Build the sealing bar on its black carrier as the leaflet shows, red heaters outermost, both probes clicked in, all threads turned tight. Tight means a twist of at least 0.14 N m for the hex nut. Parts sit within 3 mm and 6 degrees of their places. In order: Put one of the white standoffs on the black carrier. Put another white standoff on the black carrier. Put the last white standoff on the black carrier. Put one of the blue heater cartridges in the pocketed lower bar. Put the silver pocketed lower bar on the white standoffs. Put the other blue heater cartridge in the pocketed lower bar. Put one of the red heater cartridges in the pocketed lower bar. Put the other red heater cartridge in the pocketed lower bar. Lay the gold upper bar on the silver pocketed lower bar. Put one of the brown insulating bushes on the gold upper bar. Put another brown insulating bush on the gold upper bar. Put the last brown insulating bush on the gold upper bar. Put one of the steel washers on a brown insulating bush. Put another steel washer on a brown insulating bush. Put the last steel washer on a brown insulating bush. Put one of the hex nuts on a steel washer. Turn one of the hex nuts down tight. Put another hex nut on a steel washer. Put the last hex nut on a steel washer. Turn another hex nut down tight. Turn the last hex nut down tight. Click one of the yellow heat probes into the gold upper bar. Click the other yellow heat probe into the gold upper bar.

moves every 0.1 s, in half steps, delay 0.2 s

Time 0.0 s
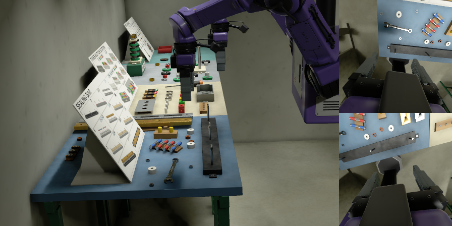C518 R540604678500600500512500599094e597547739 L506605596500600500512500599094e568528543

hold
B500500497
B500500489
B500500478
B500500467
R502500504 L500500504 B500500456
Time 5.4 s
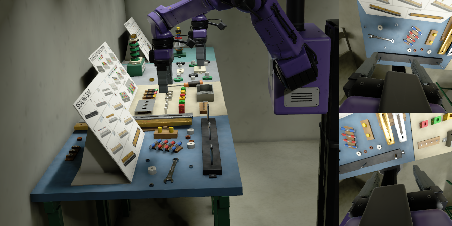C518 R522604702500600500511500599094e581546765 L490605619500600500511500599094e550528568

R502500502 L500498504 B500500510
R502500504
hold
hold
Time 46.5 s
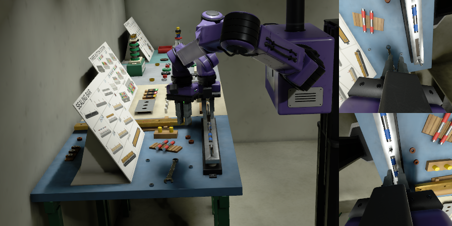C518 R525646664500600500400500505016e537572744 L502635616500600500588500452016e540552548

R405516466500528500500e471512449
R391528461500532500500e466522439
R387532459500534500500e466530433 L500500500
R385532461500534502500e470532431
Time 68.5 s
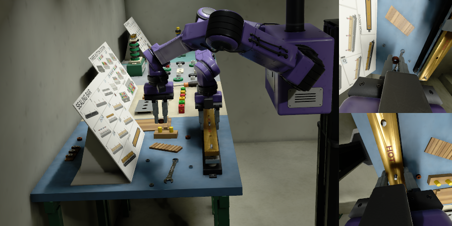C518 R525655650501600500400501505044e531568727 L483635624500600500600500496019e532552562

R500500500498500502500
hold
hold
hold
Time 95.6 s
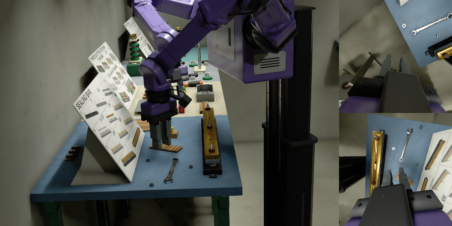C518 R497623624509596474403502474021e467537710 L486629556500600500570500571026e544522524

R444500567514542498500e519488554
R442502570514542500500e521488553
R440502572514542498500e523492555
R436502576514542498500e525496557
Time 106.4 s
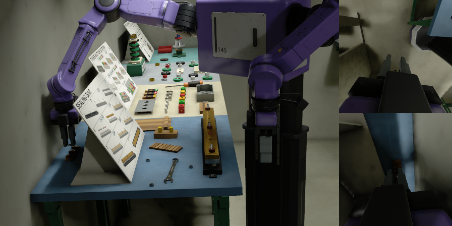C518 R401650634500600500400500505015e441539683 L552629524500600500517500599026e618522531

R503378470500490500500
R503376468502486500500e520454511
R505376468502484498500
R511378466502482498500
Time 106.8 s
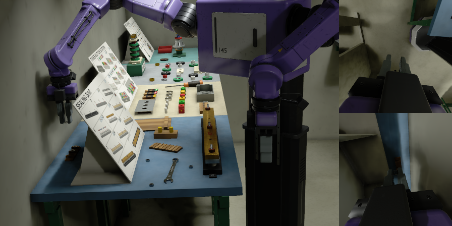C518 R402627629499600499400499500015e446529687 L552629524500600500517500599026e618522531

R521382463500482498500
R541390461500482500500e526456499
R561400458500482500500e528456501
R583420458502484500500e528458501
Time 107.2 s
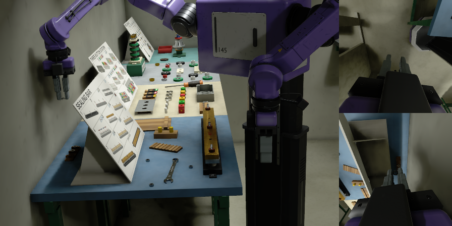C518 R406604622499600499401499488015e450521688 L552629524500600500517500599026e618522531

R599442457502484498500
R611472461502484498500
R617496461500484498500
R619518463500484498500e514480486
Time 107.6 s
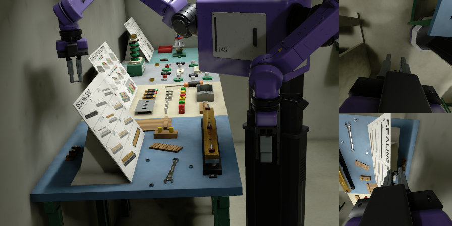C518 R421593615499600500402499479015e455515688 L552629524500600500517500599026e617522531

R617534465500482498500e507486478
R615548469500482498500e503490468
R611554471500484500500e501490458
R611558473500484498500
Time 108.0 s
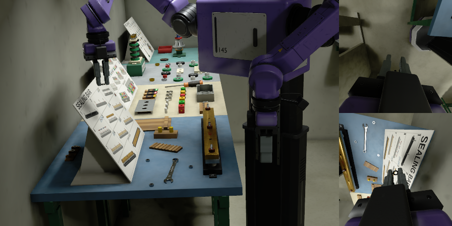C518 R445598608499600500406499467015e458510684 L552629524500600500517500599026e618522531

R611560473498486498500
R611560475498486498500
R611558477498486498500
R610556481500486498500e516494416
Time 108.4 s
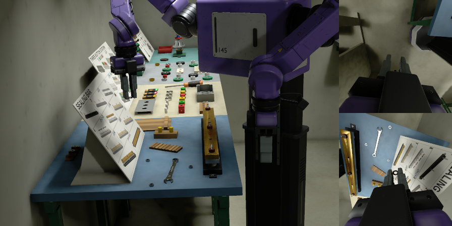C518 R464608603499600500409499460015e459508675 L552629524500600500517500599026e618522531

R606554483500486498500e520498411
R602552485498486498500e526500411
R598548487498486498500e532502411
R596548488498486498500e540506411
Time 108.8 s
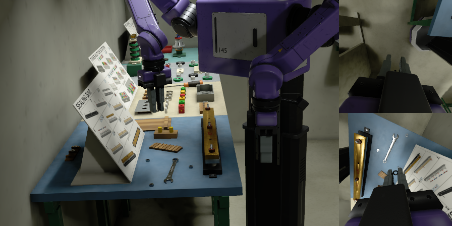C518 R484619600499600501413500451015e462506659 L552629524500600500517500599026e618522531

R594546490498486498500e546510413
R594546490498486498500
R594546490500486498500
R594546490500486498500
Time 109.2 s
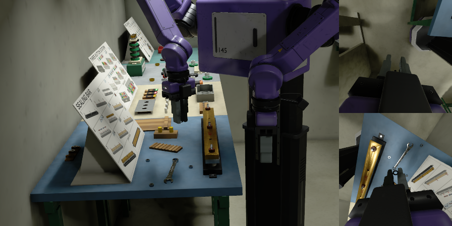C518 R501628598499600500417499444015e470506642 L552629524500600500517500599026e618522531

R588542492500486498500
R570532494
R548522497498494498500
R526512499
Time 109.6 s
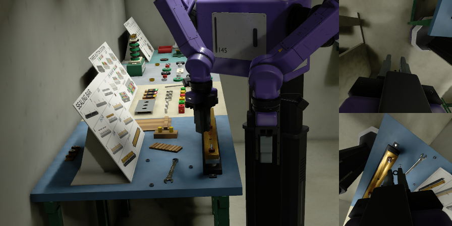C518 R520637596499600501423500436015e486510624 L552629524500600500517500599026e618522531

hold
R502500500500498500500
Re492504500
R500500500500500500500
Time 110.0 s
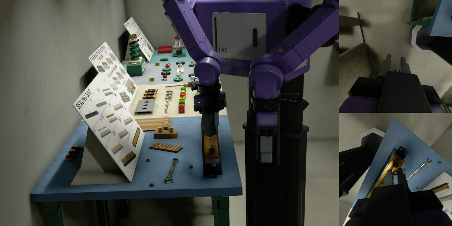C518 R523638596500600500424500435015e489511622 L552629524500600500517500599026e618522531

hold
hold
R500508500
R500518500
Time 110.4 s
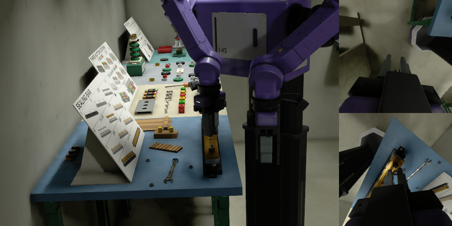C518 R523638596500600500424500435015e488511622 L552629524500600500517500599026e618522531

R500530500
R498536500
R498532500
R500524502
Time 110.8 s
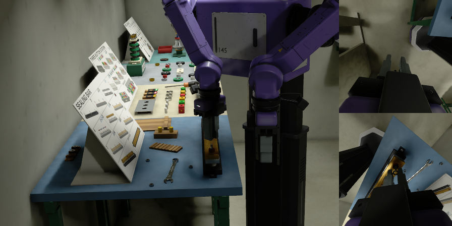C518 R523642596500600500424500435015e490513619 L552629524500600500517500599026e618522531

R500518500e498516488
R500518500e490518488
R500518500e488520490
R500518500
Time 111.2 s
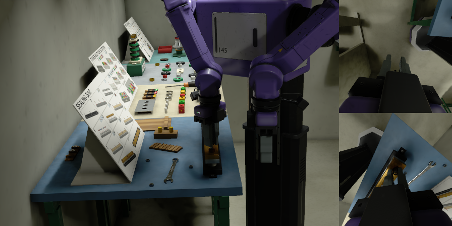C518 R523647596500600500424500435015e492516616 L552629524500600500517500599026e618522531

hold
R500504500
hold
hold
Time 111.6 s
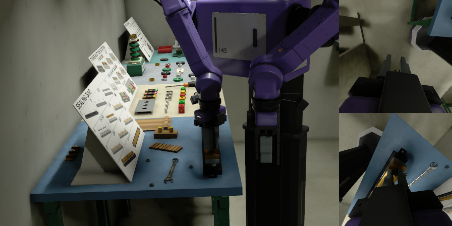C518 R523650596500600500424500435015e491519614 L552629524500600500517500599026e618522531

R500500500500500498507
hold
hold
hold
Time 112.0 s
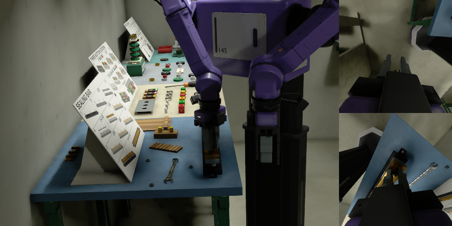C518 R523650596500600500424500435022e491519614 L552629524500600500517500599026e618522531

hold
hold
R500486500
R498470500
R496440502
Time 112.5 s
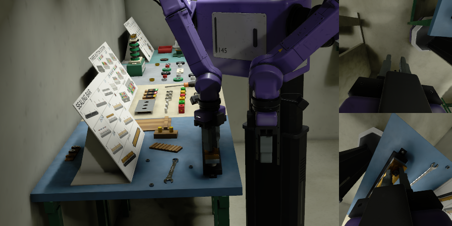C518 R523650596501600500424500435022e490519615 L552629524500600500517500599026e618522531

R492420504
R468408505500508502500e438454576
R440412508502516500500
R416420512502522500500
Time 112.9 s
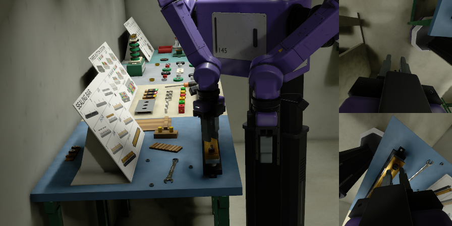C518 R521638596501600499424500436022e483511625 L552629524500600500517500599026e618522531

R404426514502524500500
R400428515500526500500
R398428515502526500500
R398430515502528502500e459494611
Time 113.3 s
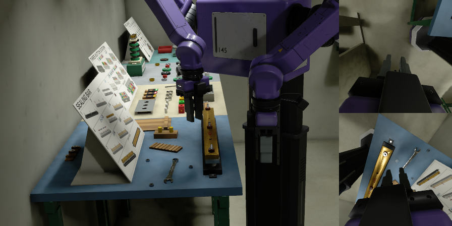C518 R508624598501600500416500445022e472506640 L552629524500600500517500599026e618522531

R396434515502528502500
R392438515502528502500
R388442515502528502500
R386446517502528502500
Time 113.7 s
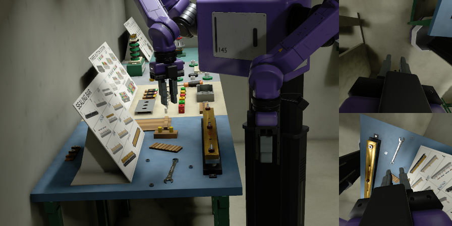C518 R486609601501600499407500463022e462505667 L552629524500600500517500599026e618522531

R386450519502526500500e490514566
R384454519502524500500e489518556
R381460521502526502500e491516544
R379468523502528502500
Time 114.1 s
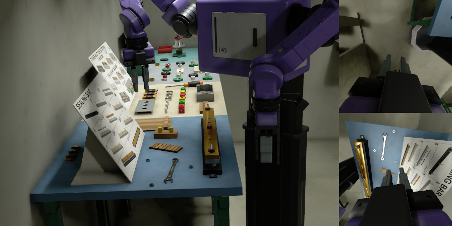C518 R468600603501600499403501478022e460506678 L552629524500600500517500599026e618522531

R379474523502528502500
R377482527502526502500
R377488531500524502500e484520514
R379498539500516502500e478530515
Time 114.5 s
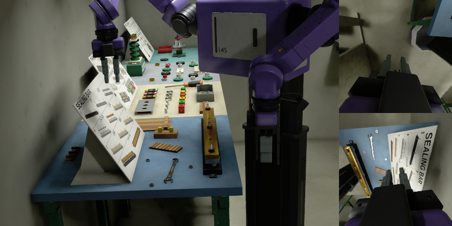C518 R445593607501600500400501495022e459509685 L552629524500600500517500599026e618522531

R381510545e476534513
R387528551e474540513
R397546555e472544513
R417568558e474546517
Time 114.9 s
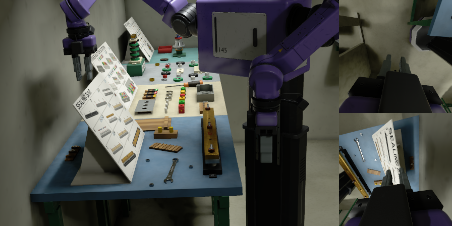C518 R423592613501600499400501506022e455514688 L552629524500600500517500599026e618522531

R434588560e476548519
R455602557e479550521
R471610553e481552521
R485614548e482552518
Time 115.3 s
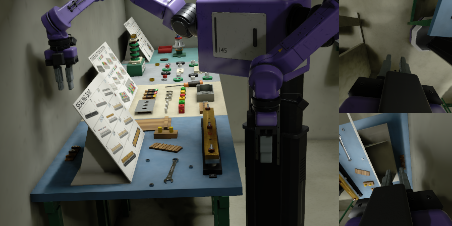C518 R406603624501600499400501506022e450523691 L552629524500600500517500599026e618522531

R491618546e484550516
R495618544e484550510
R495618544e484548504
R495614542e486546498
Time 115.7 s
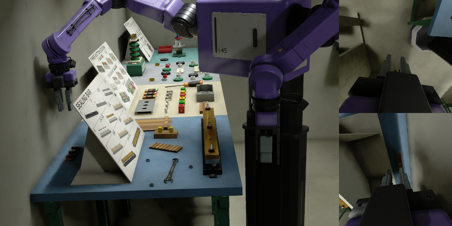C518 R402628634501600500400501506022e446535694 L552629524500600500517500599026e618522531

R495610540e486542490
R493602534e486542484
R491592528e485540478
R491570520e489530480
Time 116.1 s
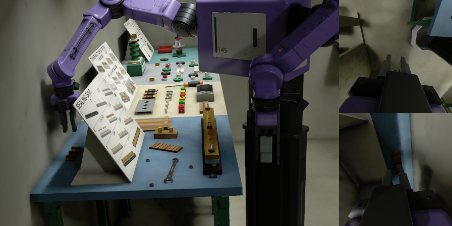C518 R401647641501600500400501506022e443542693 L552629524500600500517500599026e618522531

R492548514e494520486
R496524508e496512492
Re498508498
hold
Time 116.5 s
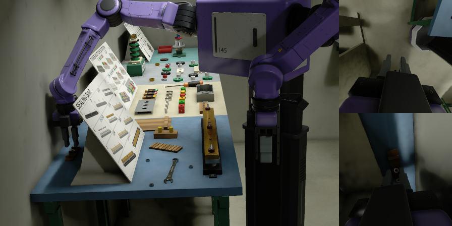C518 R400661645501600500400501506022e441548689 L552629524500600500517500599026e618522531

R500500500
hold
R500504500
R500510502502500502500
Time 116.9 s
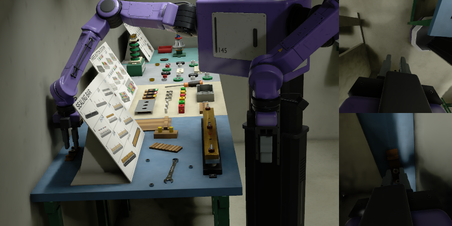C518 R400662645500600500400500506022e441549689 L552629524500600500517500599026e618522531

R500514502
R500516502
R500514502
hold
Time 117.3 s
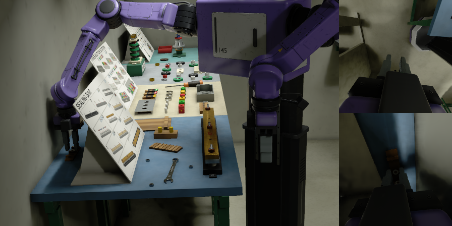C518 R400664646500600501400500506022e440550688 L552629524500600500517500599026e618522531

hold
hold
R500502500500500500491
hold
hold
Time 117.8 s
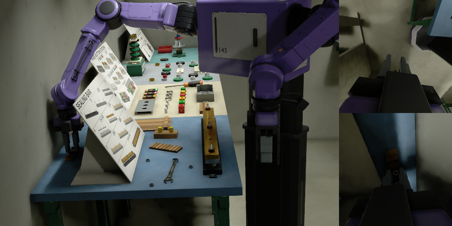C518 R400665646500600500400500506022e440550687 L552629524500600500517500599026e618522531

hold
R502490500
R504474498
R504442492
R506416488e515468538
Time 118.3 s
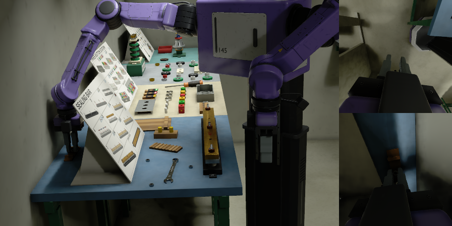C518 R400665646500600501400500506015e440550688 L552629524500600500517500599026e618522531

R507396478
R509388468
R505386458500498500500
R503386452500494498500e514452498
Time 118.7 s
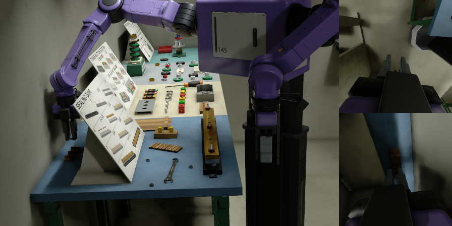C518 R401651643499600500400499506015e443544694 L552629524500600500517500599026e617522531

R503388446502492498500e510456486
R503388442502490498500
R504390440502490500500
R510394438500490500500
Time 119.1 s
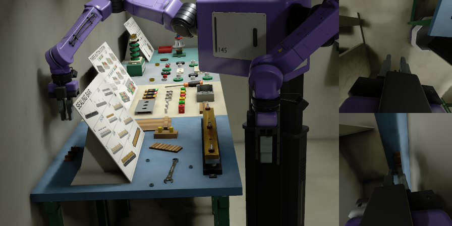C518 R402626633499600500400499502015e446533693 L552629524500600500517500599026e617522531

R524398437500490500500e513456470
R540404439500488498500e515460476
R561416444500488498500
R581430450500490498500
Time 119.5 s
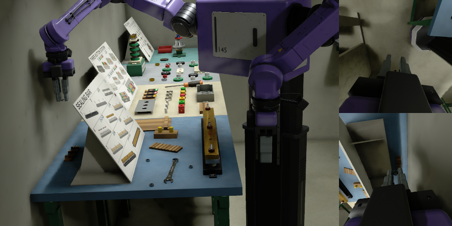C518 R405606621499600500400499495015e449524688 L552629524500600500517500599026e617522531

R599454457500492500500
R611476463500492500500e524466499
R617498467500490500500e518476498
R619514471500490498500e514480492
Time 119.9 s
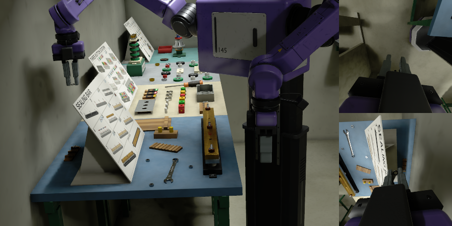C518 R418595613499600500401499489015e453517686 L552629524500600500517500599026e618522531

R617530475500488498500e510482484
R615540477500490498500e507484476
R614546479500490498500
R614548479498490498500
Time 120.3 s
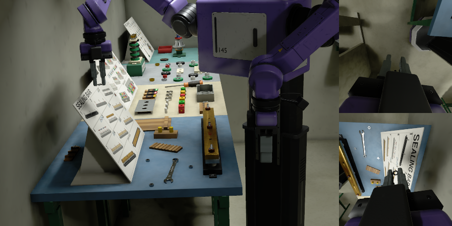C518 R443597607499600501402499482015e456511683 L552629524500600500517500599026e618522531

R614550483498490498500
R614552485498492498500
R614552487500492498500e512488432
R614552489500492498500e516490424
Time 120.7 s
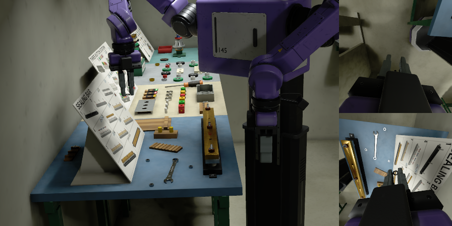C518 R462605603499600500403499476015e458509676 L552629524500600500517500599026e618522531

R608548491498492498500e520490421
R602546493498492498500e528490419
R598544495498490498500e532494419
R596544498498490498500
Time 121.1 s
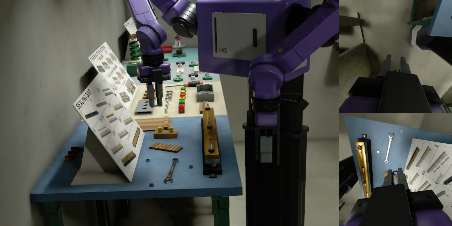C518 R483615601499600501404499471015e462506661 L552629524500600500517500599026e618522531

R594542498498490498500
R594540498500492498500
R594540498500492498500
R594542498498492496500
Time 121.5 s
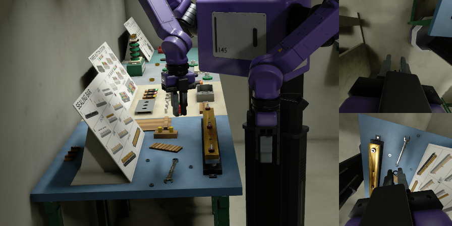C518 R503624601498600500407499464015e473504641 L552629524500600500517500599026e617522531

R592540500498492498500e568516428
R586538500498492498500e568518436
R568530500e555516453
R546520501500496498500e539510471
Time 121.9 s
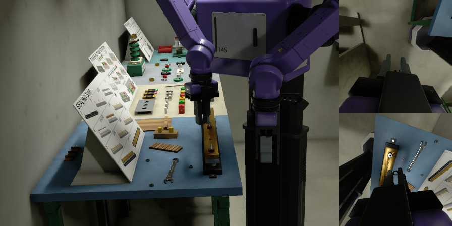C518 R519631601499600500408499460015e484506630 L552629524500600500517500599026e617522531

R524510501
hold
hold
R500500500498500498500
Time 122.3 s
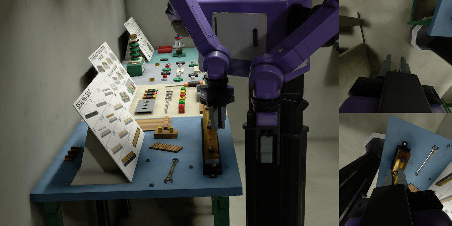C518 R529635601499600501410499457015e493508623 L552629524500600500517500599026e618522531

hold
hold
hold
hold
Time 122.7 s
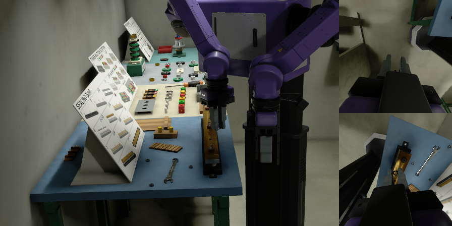C518 R529635601500600500410500457015e493508623 L552629524500600500517500599026e618522531

B500500499
B499500497
B499500495
B499500493
B499500492
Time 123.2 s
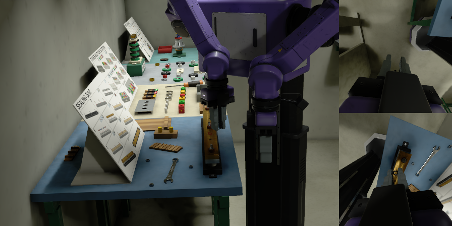C518 R529635601500600500409500458015e493508624 L551629524500600500517500599026e617522531

B498500490
B498500489
B498500488
B498500487
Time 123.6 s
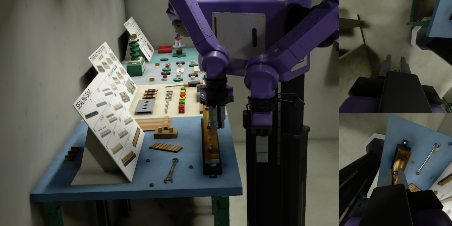C518 R528635603500600500408500460015e493508626 L549629525500600500520500598026e614522530

B497500486
B497500485
B497500484
B497500483
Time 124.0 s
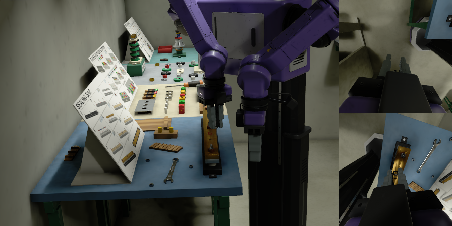C518 R527635605500600500407500463015e493508629 L545629527500600500523500597026e611522530

B497500483
B497500483
B497500483
B497500482
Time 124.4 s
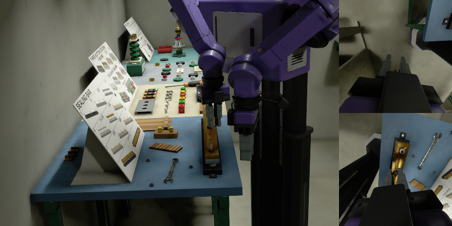C518 R526635609500600500405500469015e493508635 L539629529500600500529500596026e605522528

B497500482
B497500483
B497500483
B497500483
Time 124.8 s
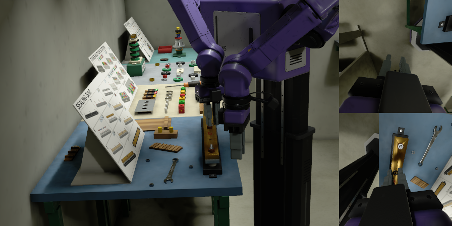C518 R525635612500600500403500474015e493508641 L534629532500600500534500594026e599522528

B497500484
B497500486
B497500486
B497500487
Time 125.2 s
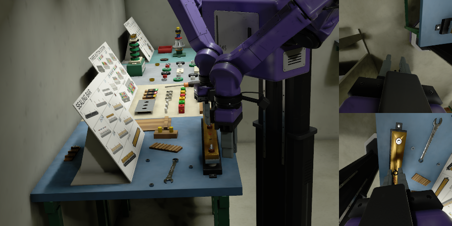C518 R524635615500600500402500478015e494508644 L530629535500600500538500593026e596522527

B498500488
B498500490
B498500491
B499500492
